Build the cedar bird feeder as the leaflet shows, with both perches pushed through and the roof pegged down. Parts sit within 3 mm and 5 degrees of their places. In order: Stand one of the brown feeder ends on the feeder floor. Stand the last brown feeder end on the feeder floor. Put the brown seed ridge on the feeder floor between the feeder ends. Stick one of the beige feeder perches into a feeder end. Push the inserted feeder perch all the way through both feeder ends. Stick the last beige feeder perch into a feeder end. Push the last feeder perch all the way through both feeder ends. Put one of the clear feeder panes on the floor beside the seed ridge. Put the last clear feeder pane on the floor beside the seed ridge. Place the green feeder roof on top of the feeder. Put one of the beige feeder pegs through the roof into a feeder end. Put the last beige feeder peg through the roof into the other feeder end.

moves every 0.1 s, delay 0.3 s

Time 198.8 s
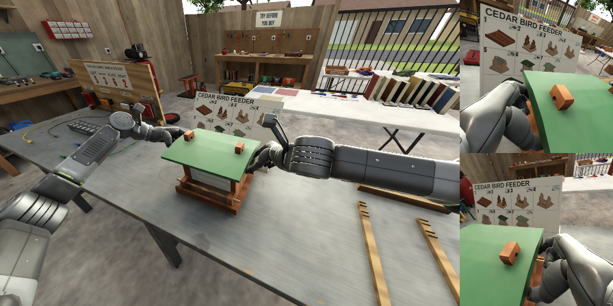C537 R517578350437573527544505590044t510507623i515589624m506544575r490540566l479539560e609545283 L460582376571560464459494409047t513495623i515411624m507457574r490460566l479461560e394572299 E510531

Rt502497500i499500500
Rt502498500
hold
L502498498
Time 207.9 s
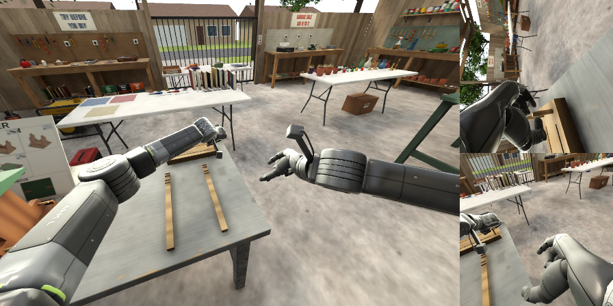C537 R529580344437573527544505590047t515505623i515589624m506544575r490540566l479539560e619547273 L480603418459575552422500438011t517471606i518434608m506457574r490460566l479460559e430564319 E510531

Li500505500
Li501505500
Lt500499500i501505500
Lt500498500i501505500
Lt500497500i500505500
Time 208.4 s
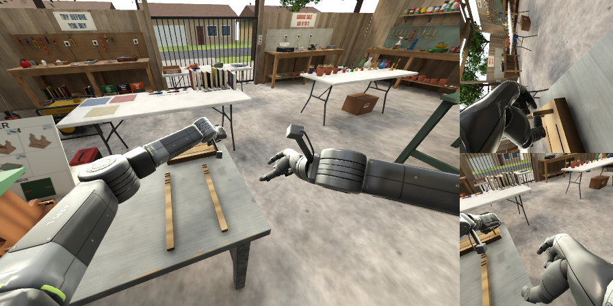C537 R529580344437573527544505590047t515505623i515589624m506544575r490540566l479539560e619547273 L480603418459575552422501438004t517467606i518439608m506457574r490460566l479460559e430564319 E510531

Lt500497500i500505500
Lt500501499i500501499
Lt501498498i501503497m500500499r500500499
L499499499t501496497i501505496m500500497r500500497l500500498
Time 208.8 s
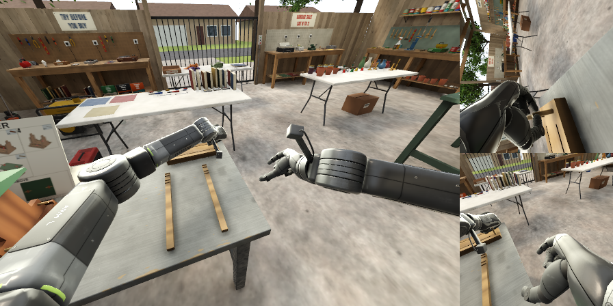C537 R529580344437573527544505590047t515505623i515589624m506544575r490540566l479539560e619547273 L480603418459575552422501438000t517465607i519444608m506457574r490460566l479460559e430564319 E510531

Lt501494497i501506497l501500497
Lm500500497r500500497
Lt500493497i501507497m500500497r500500497l501499498
Lm500500497r500500497l500500498
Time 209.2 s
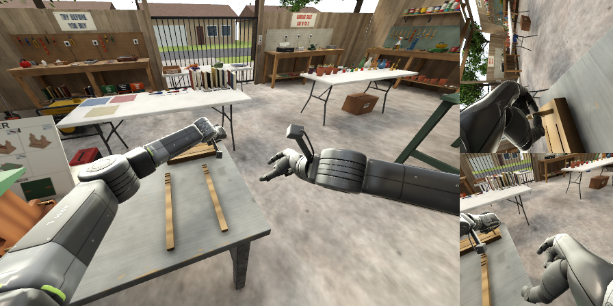C537 R529580344437573527544505590047t515505623i515589624m506544575r490540566l479539560e619547273 L480603418459575552422501438000t518466606i519445608m506457573r490460565l479460559e430564319 E510531

Lm500500497r500500497l500500498
hold
L499499499m500500497r500500497l500499498
hold
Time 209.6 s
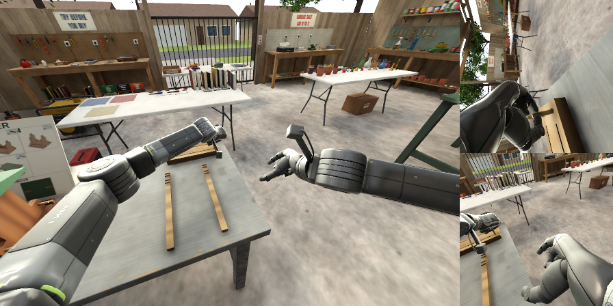C537 R529580344437573527544505590047t515505623i515589624m506544575r490540566l479539560e619547273 L480603418459575552422501438000t518466607i519445609m506457569r490460561l479460556e430564319 E510531

hold
L499491499m500499498r499499499l500499498
L499482499
L499477499e500486502
L500479498m500499498r500499499
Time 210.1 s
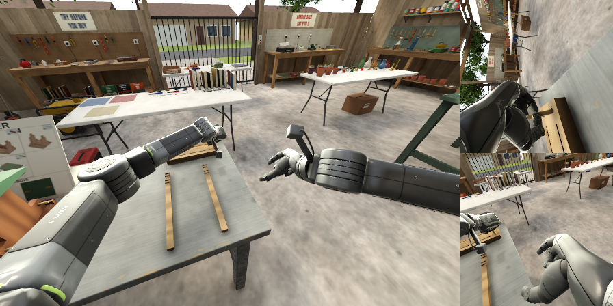C537 R529580344437573527544505590047t515505623i515589624m506544575r490540566l479539560e618547273 L479603418459575552422501438000t517466607i519446609m506457565r491460558l479459553e430564319 E510531

L500486499
hold
L500498499r500498499
hold
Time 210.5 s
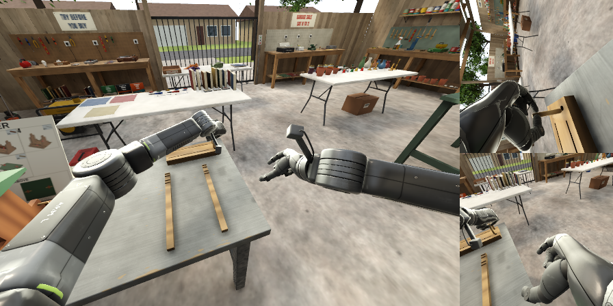C537 R529580344437573527544505590047t515505623i515589624m506544575r490540566l479539560e619547273 L479596418459575552422501438000t517466607i519446609m506456564r490459557l478458551e429559320 E510531

L499496497
L495488488500499499500
L490477478499498497500
L486468470499495492500
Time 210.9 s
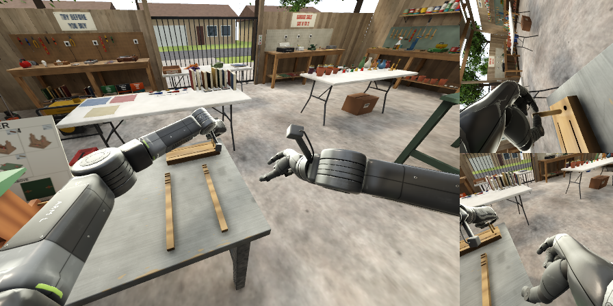C537 R529580344437573527544505589047t515505623i515589624m506544575r490540566l479539560e619547273 L479595418459575552422500438000t517466607i519446609m506455562r490457556l478458551e429559320 E510531

L484466466498493488500
L484466466497492485500
L485466468496491484500
L485467469496491483500
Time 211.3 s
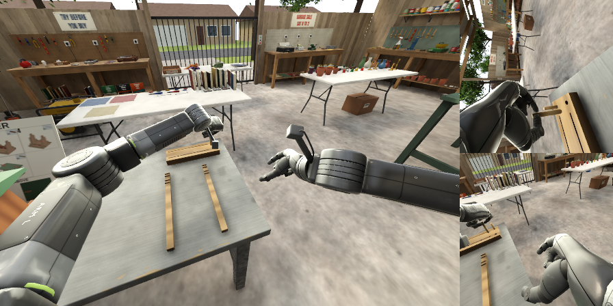C537 R529580344437573527544505590047t515505623i515589624m506544575r490540566l479539560e618547273 L476587411462577550424504435000t517466607i519446609m506455562r490457556l478458551e420557317 E510531

L485467469496491483500
L485468469496491483500e473492484
L486467468497491483500
L485468468497491484500
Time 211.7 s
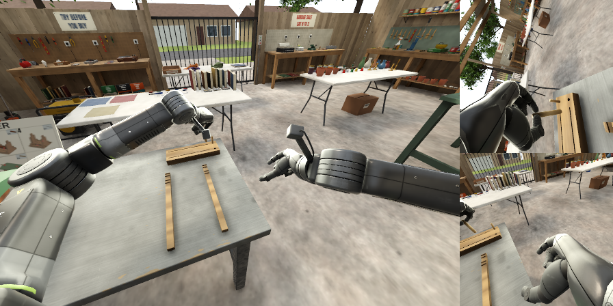C537 R529580344437573527544505590047t515505623i515589624m506544575r490540566l479539560e619547274 L471574398474586543434517427000t517466607i519446609m506455562r490457556l478458551e407554312 E510531

L485468468496491484500
L485468468496491483500
L486468468496491483500
L486468469496491484500
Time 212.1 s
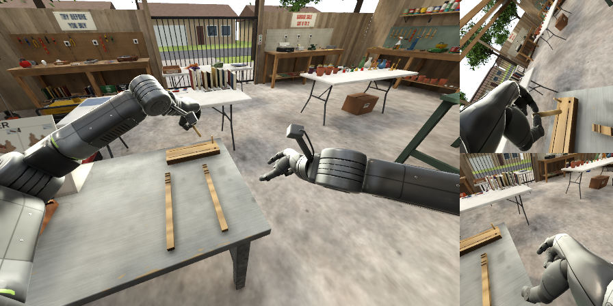C537 R529580344437573527544505590047t515505623i515589624m506544575r490540566l479539560e619547274 L466563387489592538447527419000t517466607i519446609m506455562r490457556l478458551e397551305 E510531

L485468469497491484500
L485468468497491484500
L485469468497491484500e483492480
L487471471497492485500
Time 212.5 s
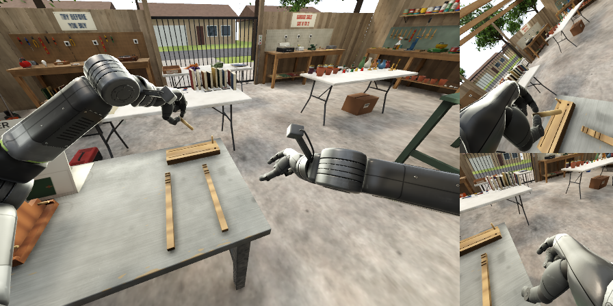C537 R529580344437573527544505590047t515505623i515589624m506544575r490540566l479539560e619547274 L460549372508594533468534412000t517466607i519446609m506455562r490457556l478458551e389549298 E510531

L489475475497493487500
L494485484498496492500
hold
hold
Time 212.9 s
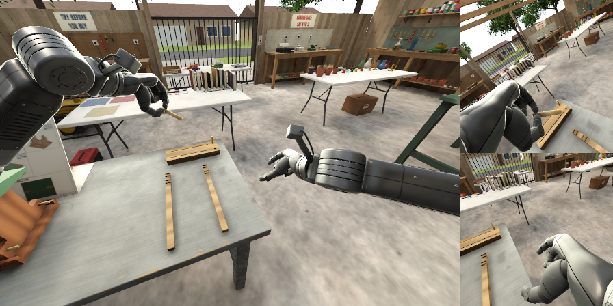C537 R529580345437573527544505590047t515505623i515589624m506544575r490540566l479539560e619547274 L454537360526591532487536408000t517466607i519446609m506455562r490457556l478458551e382547291 E510531

hold
hold
hold
hold
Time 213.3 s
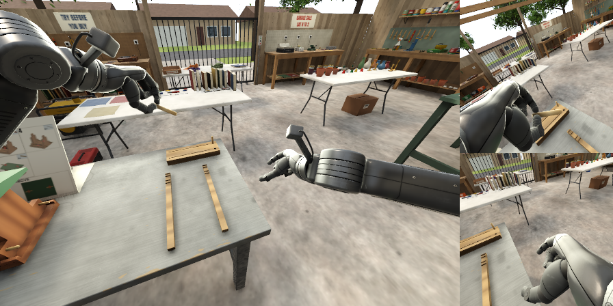C537 R529581345437573527544505589047t515505623i515589624m506544575r490540566l479539560e619547274 L453533356531590532493535407000t517466607i519446609m506455562r490457556l478458551e381546289 E510531

hold
B500501501
B501506508
B504516521
B507529536
B508541550
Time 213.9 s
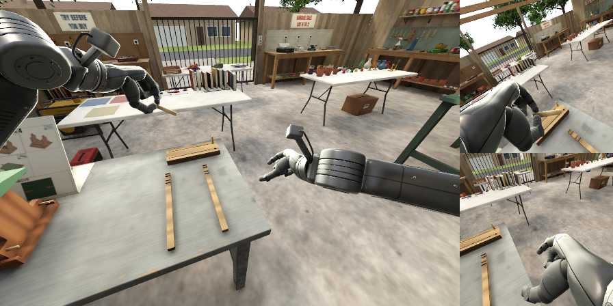C537 R529581345437573527544505590047t515505623i515589624m506544575r490540566l479539560e619547274 L453533356531590531493535407000t517466607i519446609m506455562r490457556l478458551e380546289 E510531

B509551562
L496500499 B510557571
L499498497 B511560575
B511561577
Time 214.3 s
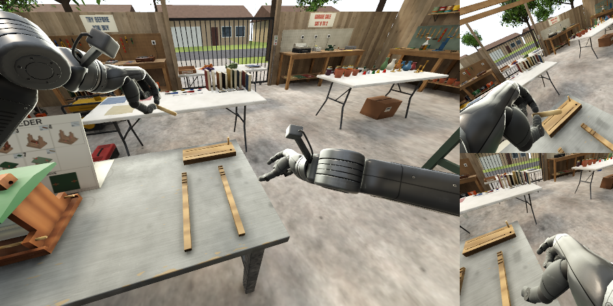C537 R528581345437573527544505590047t515505623i515589624m506544575r490540566l479539560e617547275 L452533357530590531493535407000t517466607i519446609m506455562r490457556l478458551e378546289 E510531

B510559574
B509555568
B509548559
B508538548
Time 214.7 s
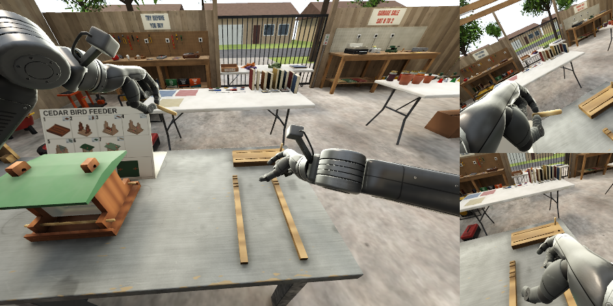C537 R529581345437573527544505590047t515505623i515589624m506544575r490540566l479539560e619547273 L453533356531590531493535407000t517466607i519446609m506455562r490457556l478458551e381546288 E510531

B505526533
B503514518
hold
hold
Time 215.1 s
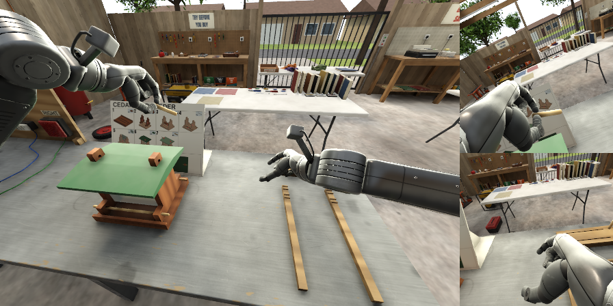C537 R530580344438573527544505590047t515505623i515589624m506544575r490540566l479539560e621547273 L453533356531590531493535407000t517466607i519446609m506455562r490457556l478458551e382546288 E510531

hold
hold
hold
hold
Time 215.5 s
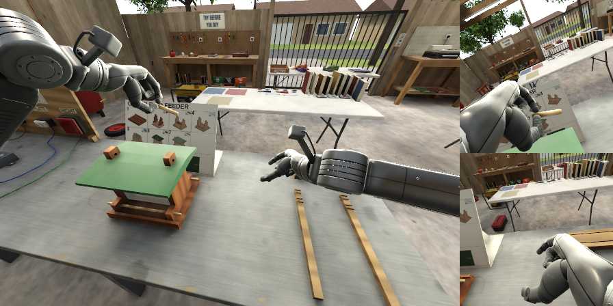C537 R530581345437573527544505589047t515505623i515589624m506544575r490540566l479539560e620547273 L454533356531590531493535407000t517466607i519446609m506455562r490457556l478458551e381546289 E510531

hold
hold
R512502502500498495500t500501498i500497495 Lt502493497i501507495
R523506506500495489500t500505492i501491486
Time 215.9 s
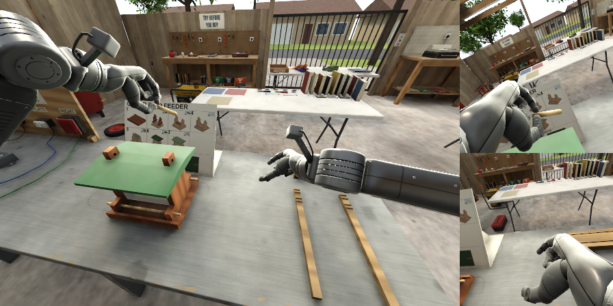C537 R529581345437573527544505589047t515505623i515589624m506544575r490540566l479539560e619547274 L453533356531590531493535407000t517466607i519446609m506455562r490457556l478458551e381546289 E510531

R531508508500493485500t501511484i502489484
R535509509499492483500t501510485i502490488
R536509509499492483500t501511490i501490496
R537508510500492483500t501510496i501489499e505490491
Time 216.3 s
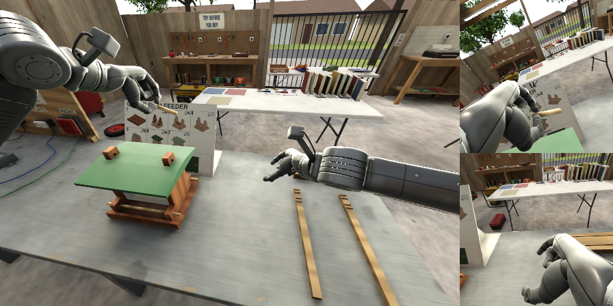C537 R533582346442577525542502591042t515507621i515584619m506544575r490540566l479539560e620546272 L453533356531590531493535407000t517466607i519446608m506455562r490457556l478458551e381546289 E510531

R537508510500492483500t501511499i500495500
R538506511500493482500i501495500
R538507511499493482500t500501499i501496498m500500499r500500499l500500499
R539506511499492482500t499494500i500498500r500499500l500499500
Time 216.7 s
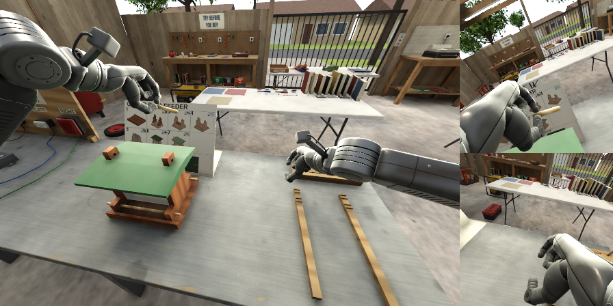C537 R548587350459589519530494595022t517520607i517571608m506544575r490540566l479539560e623543268 L453533356531590531493535407001t518466607i519446608m506455562r490457556l478458551e381546289 E510531

R539505511500492483500t500499500i500499500r500500501l500499500
R539504512500492483500t500502500r500500501l500500501
R539503512500492482500t501504500m500500501e501494497
R539502513500492482500t500502499i500497499r500500499l500501500e499494500
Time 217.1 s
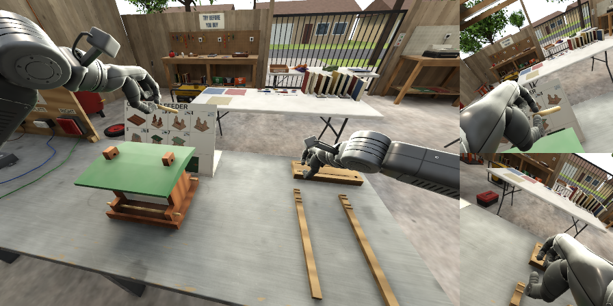C537 R565590355481597514517489598015t517525606i518566607m506544574r490540565l479539559e624541266 L453533356531590531493535407001t518466607i519446608m506455562r490457556l478458551e381546289 E510531

R539502513500493482500t501510497i502489496m500500498r500500497l501500498e499494500
R540502513500493482500t500502500i500498500m501500500r500500499l500500499
R539500513500492483500t500500501i499503501m500500501r500500501
R540500514500492483500l500500501
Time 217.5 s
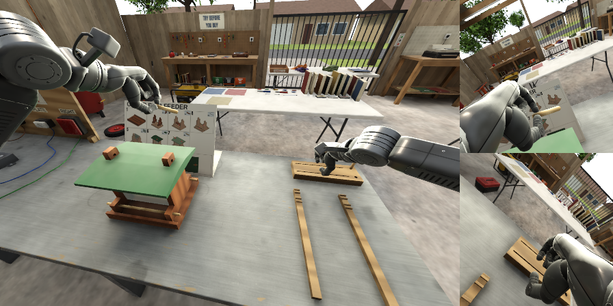C537 R581592360504599513503487599013t517527606i518566607m506543574r490540566l478539560e624540265 L453533356531590531493535407001t518466607i519446608m506455562r490457556l478458551e380546289 E510531

R540500514500492482500r500500501
R538500514500492482500
R538499515499492482500
R537500515499492483500e495499507
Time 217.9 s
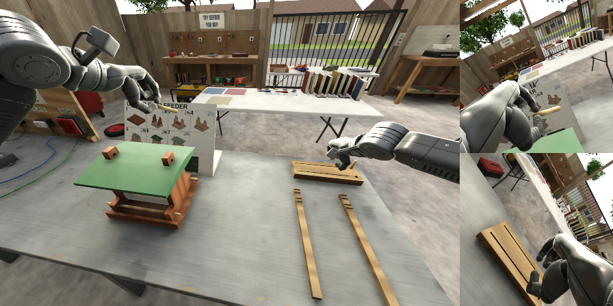C537 R599593366526595514489488599010t517529606i518565607m506543575r490540566l478539559e624539265 L453533356531590531493535407001t518466607i519446608m506455562r490457556l478458551e380546289 E510531

R535502514500493483500e495500507
R533504513501493484500e495501508
R527511511500494488500e496507507
R520514508500496491500e496508507
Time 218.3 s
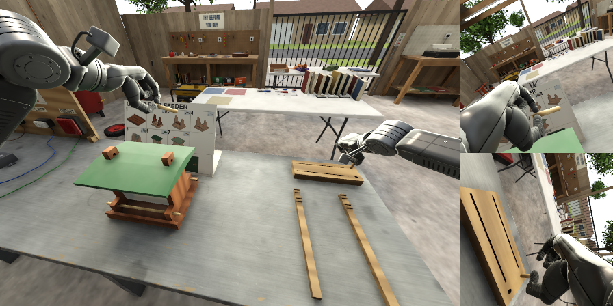C537 R613593372545588517477493597011t517528606i517566607m506543575r490540566l479539560e622539267 L453533356531590531493535407001t518466607i519446608m506455562r490457556l478458551e380546289 E510531

R511512503
R504503501
hold
R499498499
